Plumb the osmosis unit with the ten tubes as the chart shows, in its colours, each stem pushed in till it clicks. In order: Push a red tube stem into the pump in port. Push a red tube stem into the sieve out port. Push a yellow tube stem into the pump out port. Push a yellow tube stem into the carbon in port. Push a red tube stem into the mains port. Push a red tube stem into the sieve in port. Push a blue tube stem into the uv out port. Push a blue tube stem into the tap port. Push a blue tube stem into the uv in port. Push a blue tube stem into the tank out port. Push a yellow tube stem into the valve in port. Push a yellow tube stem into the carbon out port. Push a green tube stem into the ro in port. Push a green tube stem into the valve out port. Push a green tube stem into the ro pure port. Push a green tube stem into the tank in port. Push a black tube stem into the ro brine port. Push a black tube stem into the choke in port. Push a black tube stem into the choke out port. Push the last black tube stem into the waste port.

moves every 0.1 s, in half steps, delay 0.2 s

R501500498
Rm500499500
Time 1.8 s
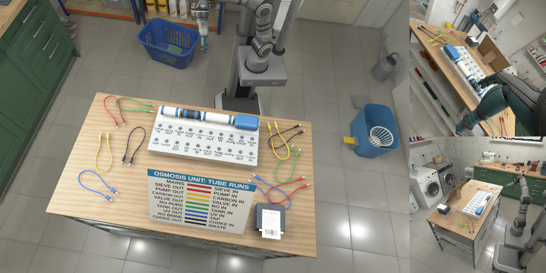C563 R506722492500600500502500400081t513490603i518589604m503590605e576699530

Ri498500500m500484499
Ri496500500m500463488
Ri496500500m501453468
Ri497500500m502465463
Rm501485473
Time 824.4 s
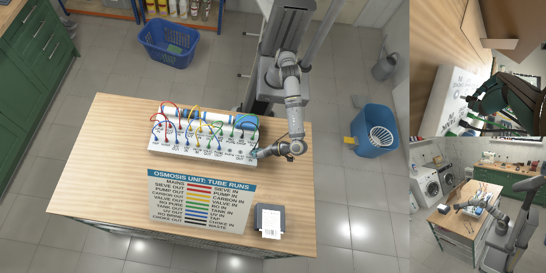C563 R564774373464572560414499449002t513528604i514548605m506537553e598712435

R496508499t504521491i504480491
R498506499
R498506501
R498506501
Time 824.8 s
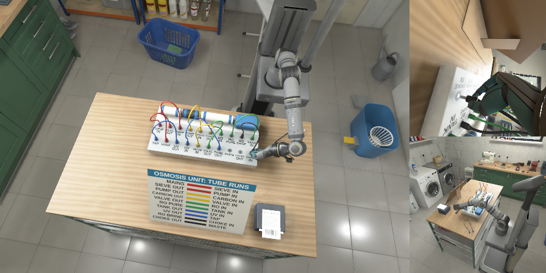C563 R564776373464572560414499449002t514528604i513549605m506537553e598713434

R498506501
R498506501t501520492i504479490
hold
R498504501
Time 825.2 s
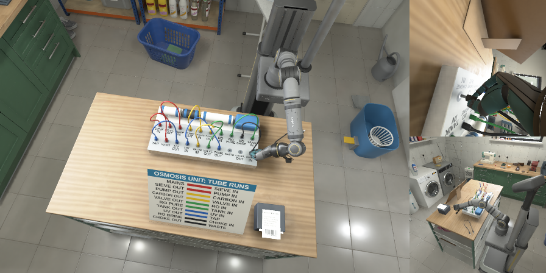C563 R564777373464572559414499449002t515529604i513549605m506537553e597714434

R498506499
hold
R500506500
hold
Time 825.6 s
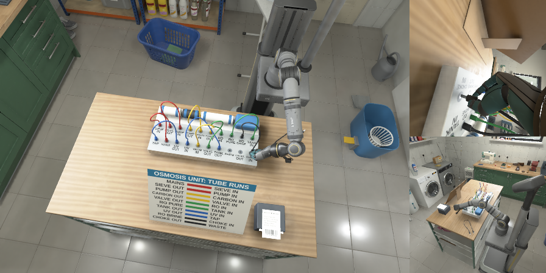C563 R563777373464572559414499449002t514529604i514549605m506537553e597714434

hold
R499500502
R499496502
R499492502504500499500
R500492500506500502500
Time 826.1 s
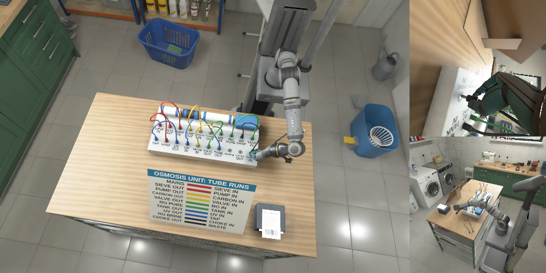C563 R563777373464572559414499449002t514529604i514549605m506537553e597714434

R502492501508500502500
R502496501508500502500
R499498502506500502500
hold
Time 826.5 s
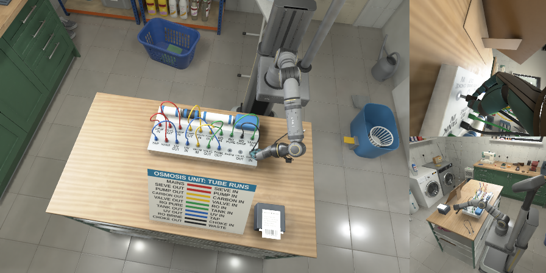C563 R564776373464570562414500449002t514529604i514549605m506537553e598715433

hold
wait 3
R501502498
R501504498
R501506498
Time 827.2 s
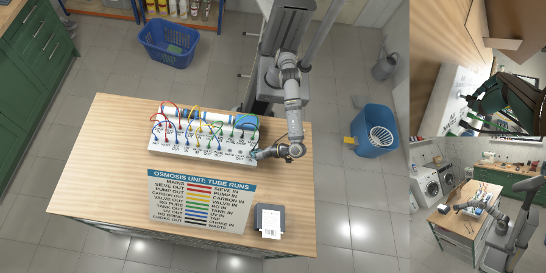C563 R564776374463568563414501449002t514529604i514549605m506537553e598715433

hold
R498504499
R498504499
R498504499
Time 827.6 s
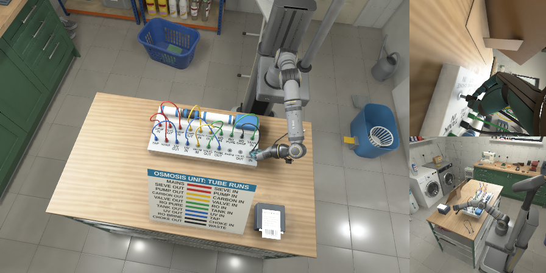C563 R564777373463568563414501449002t514529604i514549605m506537553e598716433

R500504500
hold
hold
hold
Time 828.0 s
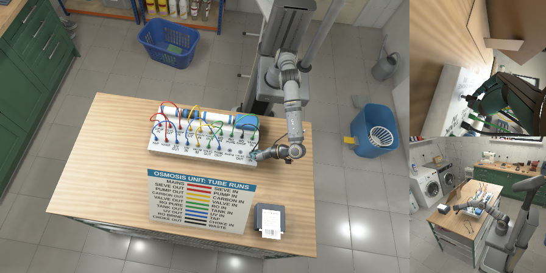C563 R564777373463568563414501449002t514529604i514549605m506537553e599716432

hold
R499500502498500499500
R497500503486500492500t501524489i505474486
R496500505473500484500t501525488i505473485
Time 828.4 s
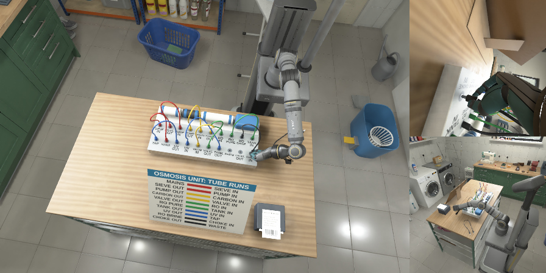C563 R564778373463568563414500449002t514529604i514549605m506537553e598716432

R496500505475500485500
R499504504
R499508502497500497500
R499514502
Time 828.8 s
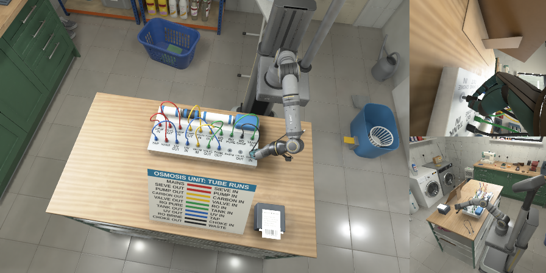C563 R563778374468578554414500449002t513529603i513549605m506537553e596710436

R498516501
R499518502
R501516502
R503518503
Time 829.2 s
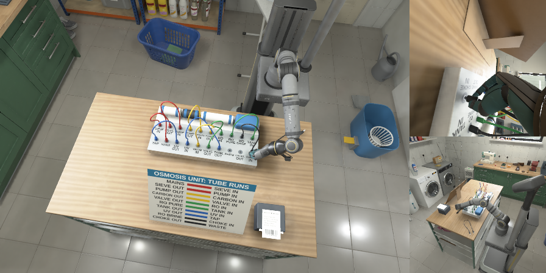C563 R563780374469579553414500449001t512529603i513549605m506537553e596711436

R503522505
R503524505t505525489
R500526506
R498526506
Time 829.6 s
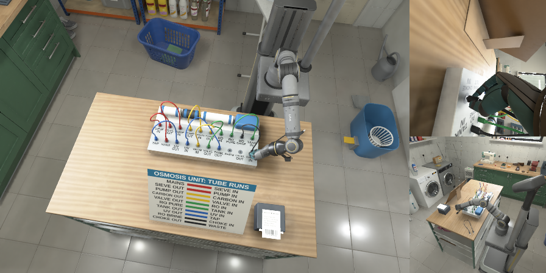C563 R564781374468579553414500449001t510530603i513549605m506537553e596711436

R498522506
R496520505
R499518504
hold
R499510504e491504502
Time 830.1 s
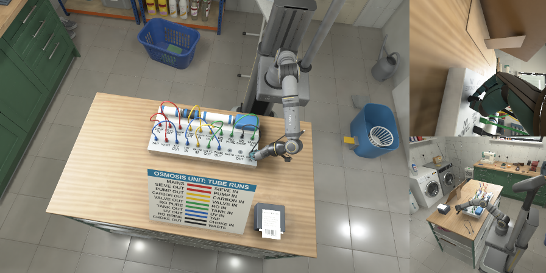C563 R564782374468579553414499449001t510530603i513549605m506537553e596712436

R497506503
R497504503
hold
hold
